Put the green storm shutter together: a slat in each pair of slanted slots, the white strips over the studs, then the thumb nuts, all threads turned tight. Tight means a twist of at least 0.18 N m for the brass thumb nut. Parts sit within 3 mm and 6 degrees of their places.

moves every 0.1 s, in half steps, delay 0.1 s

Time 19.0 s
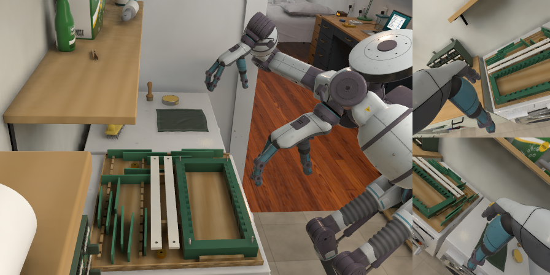C529 R532646622500600500405500469119t521486652i530630654m506630655e584647727 L559639465500600500595500531119t522514652i530370654m506370654e665641412

hold
B501502499
B503506496
B506512493
B508518489
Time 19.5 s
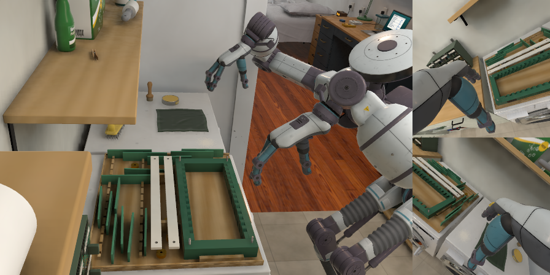C529 R533646621500600500405500470119t521486652i530630654m506630655e584647727 L558638464500600500595500530119t522514652i530370654m506370654e664641411

B511523486
B513527483
B515531481
B516534480
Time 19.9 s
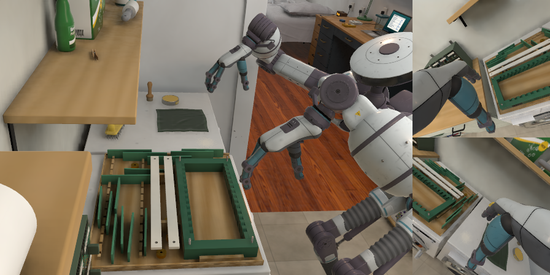C529 R533646617500600500403500474119t521486652i530630654m506630655e589647721 L551639459500600500597500526119t522514652i530370654m506370654e655641402

B517535479
B517535479
B517534479
B516532480
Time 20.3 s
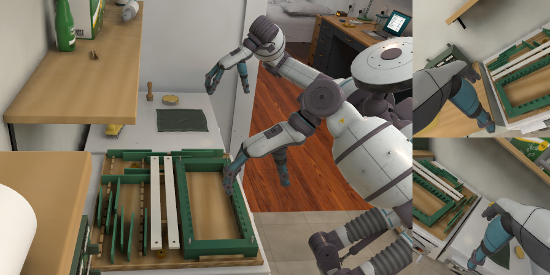C529 R532646610500600500402500480119t521486652i530630654m506630655e595647711 L540639451500600500598500520119t522514652i530370654m506370654e641641389

B515530481
B513526484
B510522487
B508517490
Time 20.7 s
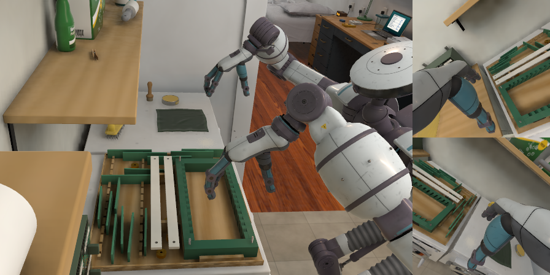C529 R531646605500600500401500485119t521486652i530630654m506630655e600647702 L531639446500600501599500514119t522514652i530370654m506370654e627641377

B505511493
hold
hold
hold
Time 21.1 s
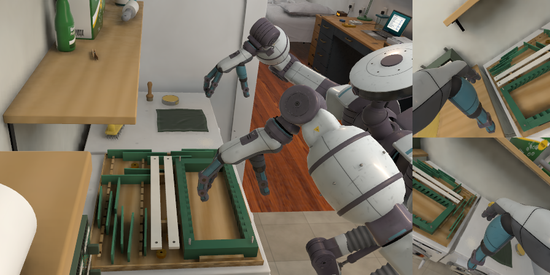C529 R531646603500600500401500487119t521486652i530630654m506630655e601647698 L528639444500600501599500513119t522514652i530370654m506370654e622641373

hold
hold
hold
hold
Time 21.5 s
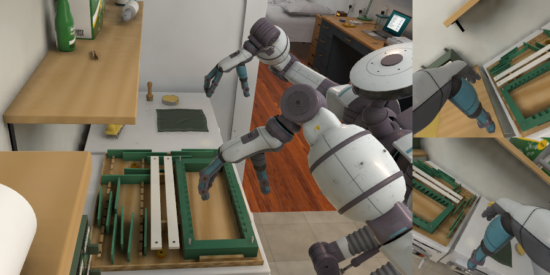C529 R531646604500600500401500487119t521486652i530630654m506630655e601647698 L528639444500600500599500513119t522514652i530370654m506370654e622641374

hold
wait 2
Ri501500500m501500500
Ri503500500m502500500
Rm503500500
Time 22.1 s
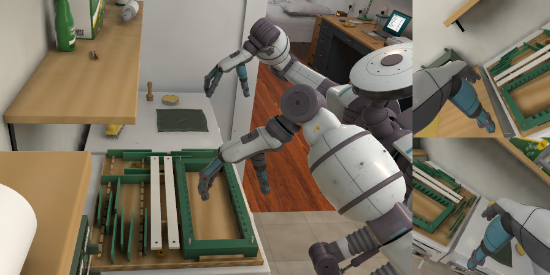C529 R531646604500600500401500487119t521486652i530629654m506630655e601647698 L528639444500600500599500513119t522514652i530370654m506370654e622641373

Ri503501500
hold
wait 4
R500502496498500498500
R503506492496498498500
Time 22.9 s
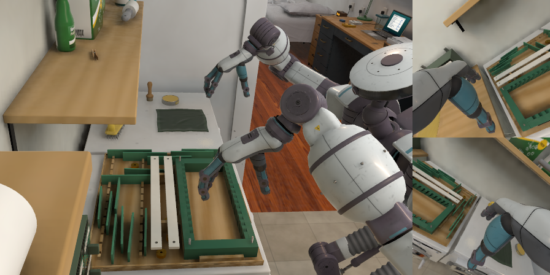C529 R531646604500600500401500487119t521486652i534630654m509630655e601647698 L528639444500600500599500513119t522514652i530370654m506370654e622641373

R506508487495496495500
R508510483491496495500
R509514479487496492500e510498503
R511514475485496490500e511496505
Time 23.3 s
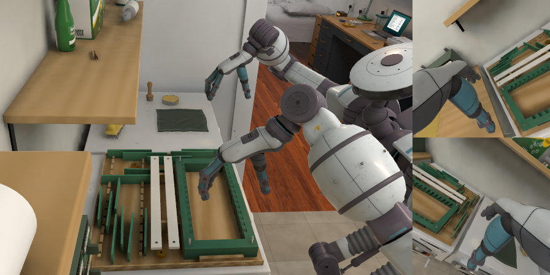C529 R532647601503600496401503485119t521486652i534630654m509630655e601648698 L528639444500600500599500513119t522514652i530370654m506370654e622641373

R514514471483496488500e508498503
R518516466480494485500e511502505
R521518462476494485500e515502506
R523516460474496483500e517502508
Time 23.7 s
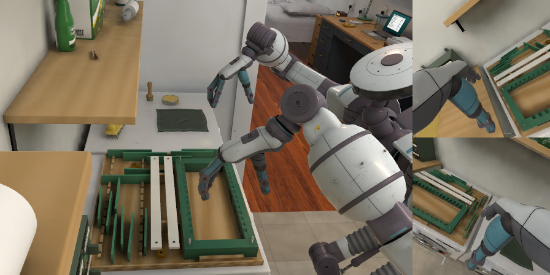C529 R536650594513598484402509480119t521486652i534630654m509630655e603648699 L528639444500600500599500513119t522514652i530370654m506370654e622641373

R525512457472496480500e513500506
R526508453468498478500e517500508
R528504453465500476500e517502506
R530498453461502471500e521502509
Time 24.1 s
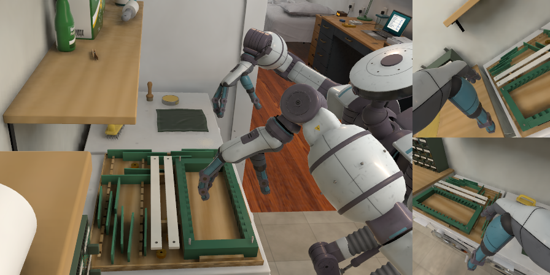C529 R542653583527590465405518475119t521486652i534630654m509630655e606648700 L528639444500600500599500513119t522514652i530370654m506370654e622641373

R528492453457504469500e523502509
R524484455456506466500e523502509
R519478458454508464500e527502511
R513470461452512462500e525502509
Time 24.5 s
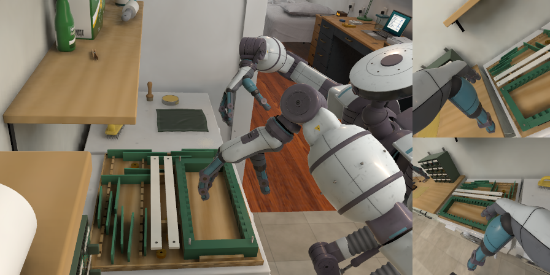C529 R549650572544567440410531469119t521486652i534630654m509630655e610648702 L528639444500600500599500513119t522514652i530370654m506370654e622641373

R504464466451516458500e527502511
R493458475449520454500e529502512
R480454485449524452500e531504512
R466454496448528449500e531502512
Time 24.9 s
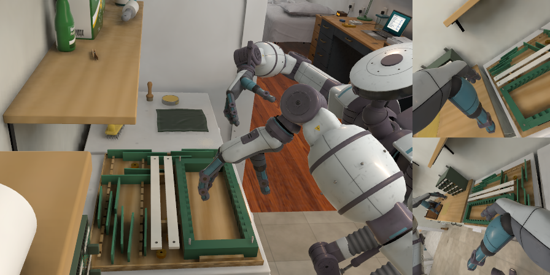C529 R550641564551527418419546465119t521486652i534630654m509630655e615649704 L528639444500600500599500513119t522514652i530370654m506370654e622641373

R451458508448532447500
R437464523448536443500
R423474537449540441500
R411486552449544439500
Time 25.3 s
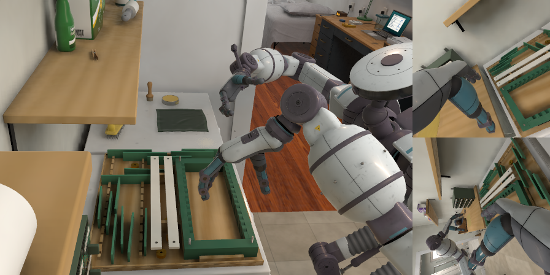C529 R539629564531476408432562461119t521486652i534630654m509630655e621649705 L528639444500600501599500513119t522514652i530370654m506370654e622641373

R403500567449546437500
R402512577451548440500
R408520579456550444500
R422520577464550451500
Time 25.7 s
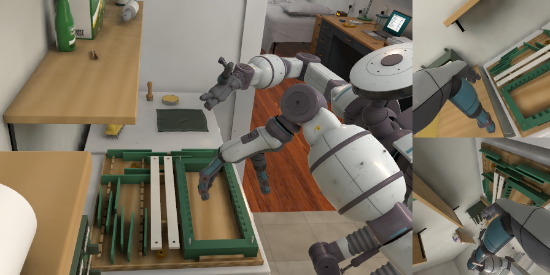C529 R517627578482440422450574455119t521486652i534630654m509630655e628649707 L528639444500600500599500513119t522514652i530370654m506370654e622641373

R439514567469546460500
R457502553476544469500
R475488539481540476500
R489478525485536478500
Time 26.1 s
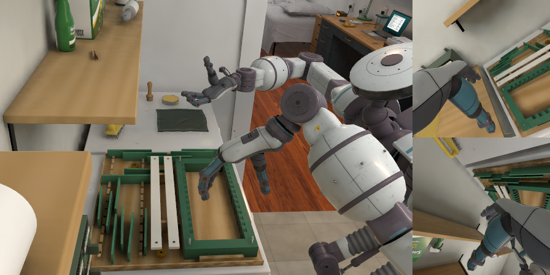C529 R501629594441436451457577453119t521486652i534630654m509630655e630649708 L528639444500600500599500513119t522514652i530370654m506370654e622641373

R500468514485532476500
R510472503484524470500
R515484496478516465500
R515496492476510463500
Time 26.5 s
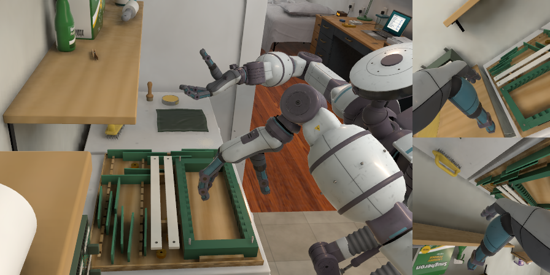C529 R499625599420446473461580453119t521486652i534630654m509630655e628649707 L528639444500600500599500513119t522514652i530370654m506370654e622641373

R516506488474506463500
R520510484474502463500e484490496 Le500500498
R524514483475502461500e486488496 Le500500498
R526518483473502458500
